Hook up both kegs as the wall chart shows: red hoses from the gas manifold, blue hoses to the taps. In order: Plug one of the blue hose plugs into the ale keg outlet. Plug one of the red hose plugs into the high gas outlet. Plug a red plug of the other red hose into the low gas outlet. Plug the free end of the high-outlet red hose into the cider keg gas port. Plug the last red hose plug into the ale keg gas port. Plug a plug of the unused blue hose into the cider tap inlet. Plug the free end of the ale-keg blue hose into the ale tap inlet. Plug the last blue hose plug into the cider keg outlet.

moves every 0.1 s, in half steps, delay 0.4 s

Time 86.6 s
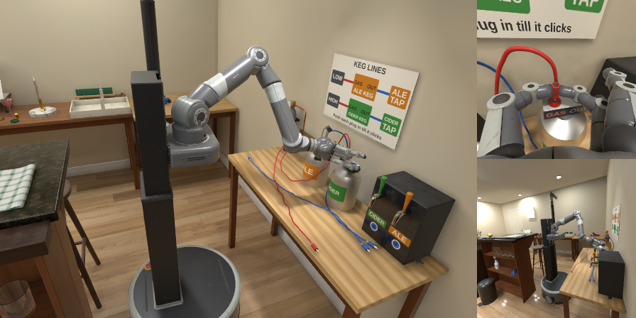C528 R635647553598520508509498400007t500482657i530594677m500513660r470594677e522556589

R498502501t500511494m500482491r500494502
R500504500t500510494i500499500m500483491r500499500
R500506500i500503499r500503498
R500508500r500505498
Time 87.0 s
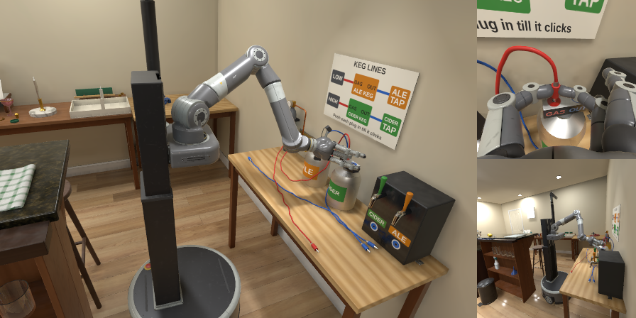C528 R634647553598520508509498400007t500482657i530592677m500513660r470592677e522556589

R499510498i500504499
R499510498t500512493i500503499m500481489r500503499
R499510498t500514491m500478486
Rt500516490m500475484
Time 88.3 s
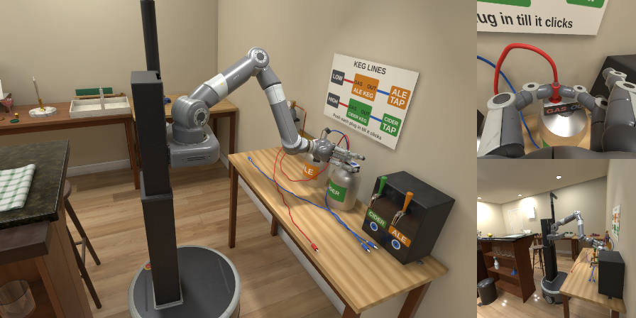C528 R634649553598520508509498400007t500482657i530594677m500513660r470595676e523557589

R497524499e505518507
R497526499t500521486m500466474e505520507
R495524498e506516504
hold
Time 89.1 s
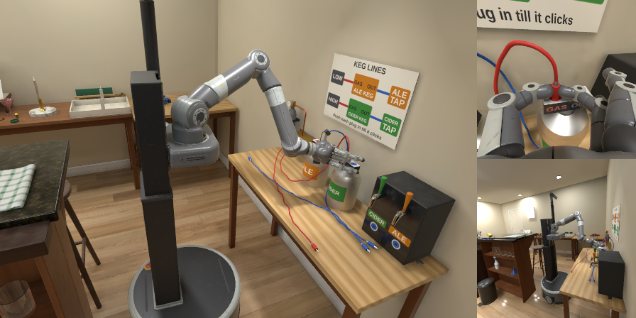C528 R634651553598519508509498400007t500482657i530594677m500512660r470595677e524560590

hold
hold
R500500500500500500500
hold
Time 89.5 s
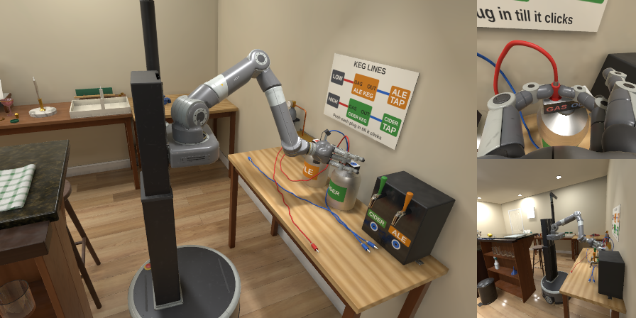C528 R634651553598520508509498400007t500482658i530594677m500512660r470595677e524559590

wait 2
Rt500518489m500472480
Rt500507496m500488493
R497502499t500499500m500500501
Rt500498500m500501500
Rt500497500m500503500
Rt500496499m500503499
Rt500491500i500514493m500510499r500514493
Rt500494500i500517491m500508499r500517491
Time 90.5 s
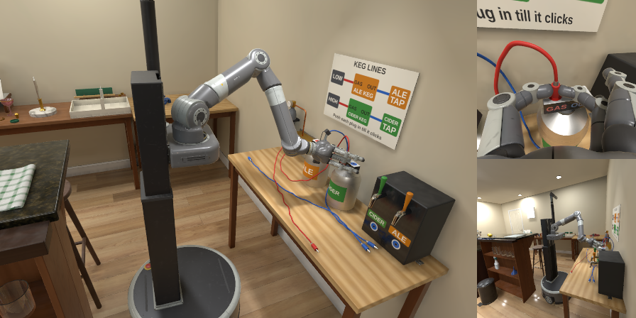C528 R634651553598520508509498400008t500482658i530594677m500513661r470595677e524559589

Rt500497501i500521487r500517490
Ri500515489r500513491
Rt500501500i500513490r500512491
Ri500509493r500511491
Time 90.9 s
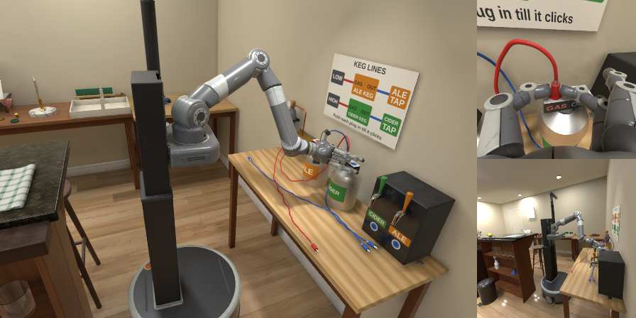C528 R634651553598520508509498400017t500477657i530597676m500518660r470597675e524559589

hold
Ri500502498
R498500501r500503497
R492498501498500501500
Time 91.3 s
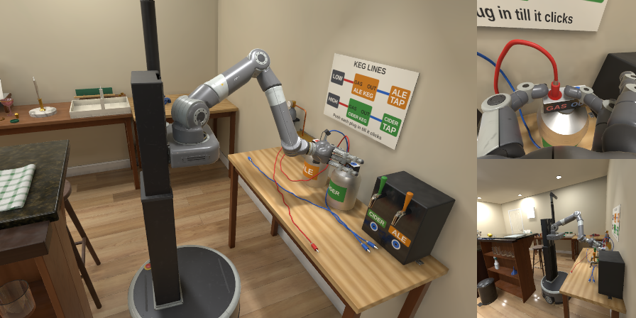C528 R634651553598520508509498400026t500474658i530617663m500523660r470615665e524559589

R485494499i500501499
R473488497
R462484495r500504496
R451484488497496503500e481474500
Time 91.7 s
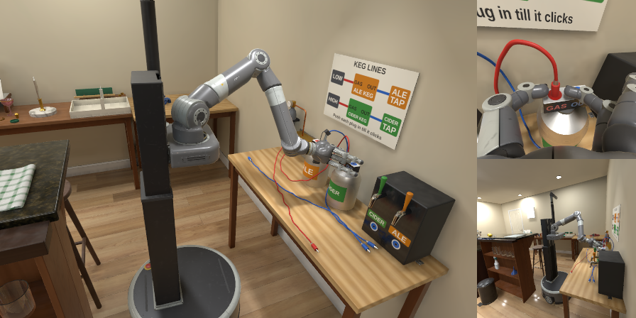C528 R634651553598520508509498400026t500474658i530624658m500523660r470622659e524559590

R444484480491492505500
R444486469486488507500
R448488461484486510500e497472480
R453492451479482512500e502476476
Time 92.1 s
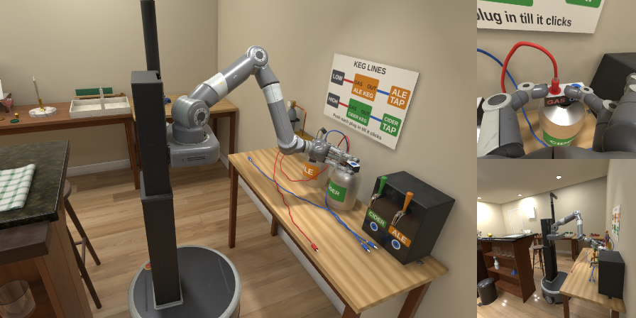C528 R628649552598521508509497400026t500474658i530624657m500523660r470622659e521555590

R456496448475478513500e508478474
R459496445476478515500e509484473
R459498445474478516500e509486478
R461502446474478516500e512494481
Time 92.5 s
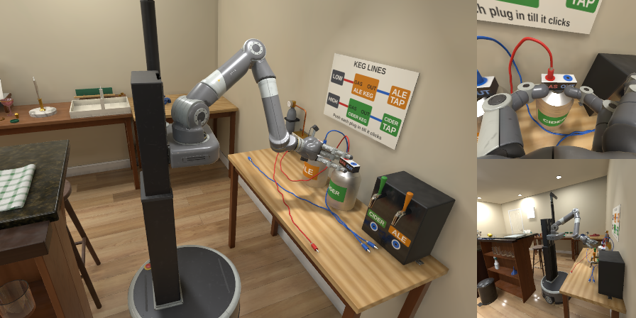C528 R616646546595527513517489402026t500474658i530624657m500523660r470622659e518548587

R464504447474478518500e514502484
R469508450474478518500e516510490
R474512452474478516500e519518493
R477516455474478516500e522526496
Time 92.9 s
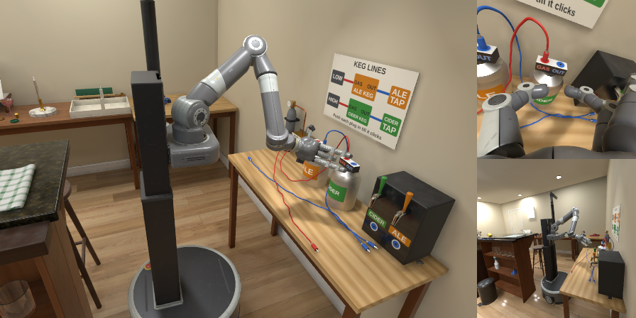C528 R606646535589541522534473410026t500474658i530624657m500524660r470622659e520545582

R479520454474480516500e523532500
R482522456476480515500e525534499
R483522457476480515500e525538499
R483522457474478516500e524540502
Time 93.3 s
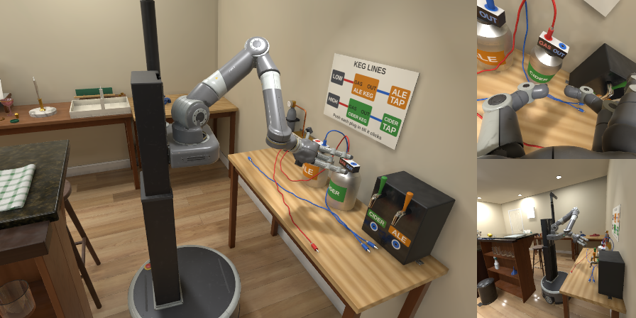C528 R598648524579556526553462424026t500474658i530624657m500524660r470622659e524547579

R480522456474478516500e523542505
R480522456474480516500e521546505
R480522456474480516500e519546506
R480520456474478516500e518546504
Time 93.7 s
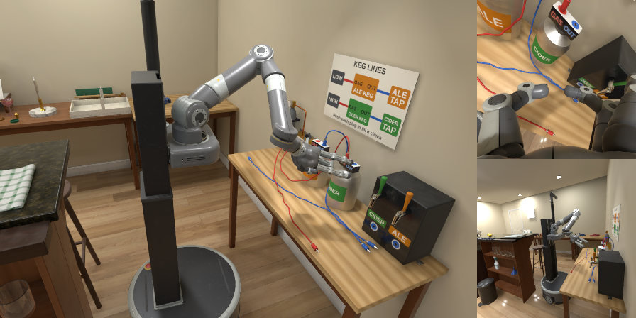C528 R594653514567569526568456442026t500474658i530624657m500524660r470622659e529554579

R480522456474478516500e518552504
R482522456473480514500e517556505
R483522459475480513500e514560510
R483526459474480516500e513562506
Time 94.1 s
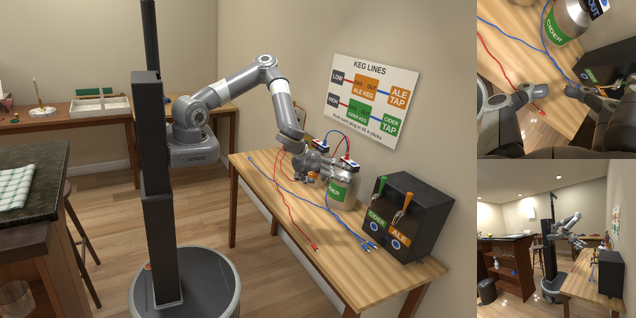C528 R589658504554582521582455464026t500474658i530624657m500524660r470622659e534564579

R486530460474480516500e510566509
R490534461474480516500
R495538463474478516500
R500542464473478514500
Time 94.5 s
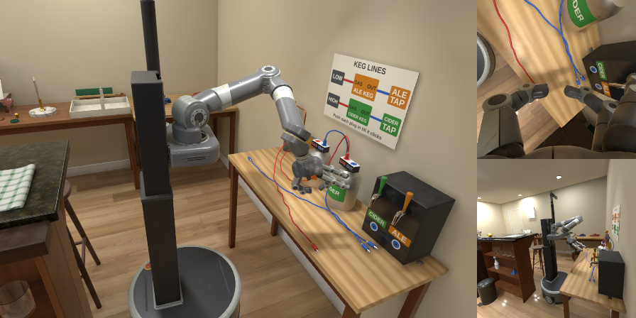C528 R584663494541590512591460487026t500474658i530624657m500524660r470622659e538576580

R502546465473480514500
R501546468473480514500e491586512
R502546470475480513500e488590509
R502548471477482513500
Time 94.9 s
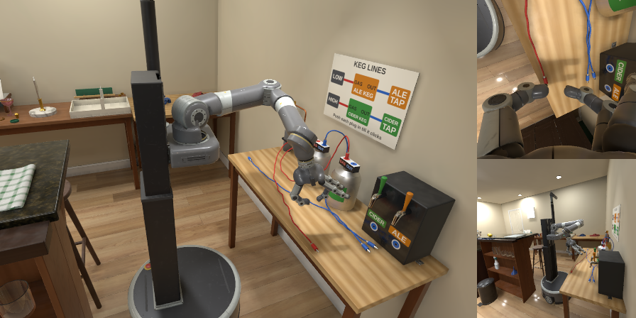C528 R581671485529596500595471509026t500474658i530624657m500524660r470622659e540591581

R503550473480486509500
R501546480486488507500
R500538487489492506500
R500528494494496502500e489532504
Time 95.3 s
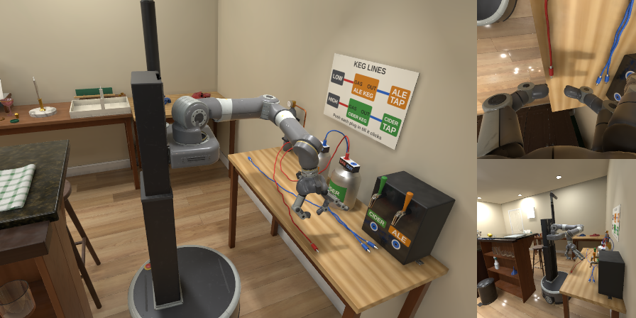C528 R582680478520597486595484527026t500474658i530624657m500524660r470622659e539609583

R499518498e492520503
R500508500
hold
R500500500
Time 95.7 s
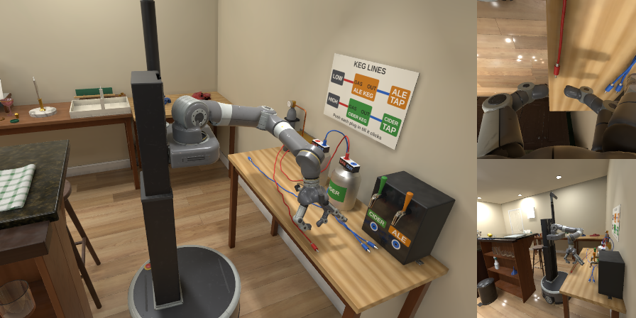C528 R582691473514596475592496539026t500474658i530624657m500524660r470622659e537621582

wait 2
R502508499498502501500
R505520496500504500500
R512538491500506500500
R515554488500510500500e502528482
